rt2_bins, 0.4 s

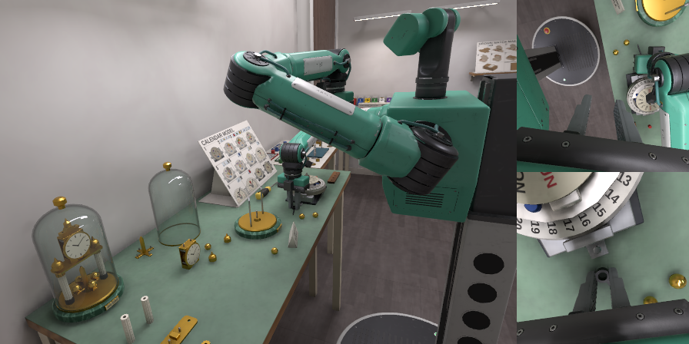R 460 -45 863, -1 1 -100, -98 17 1, 18. L 314 -36 1161, 0 -1 -100, 92 -38 0, 32. Base. Camera 108 936 1383, 42 -84 -34, -90 -43 -7

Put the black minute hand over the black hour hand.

0 129 127 149 127 127 99 255 128 128 128 128 128 128 180 128 128 128
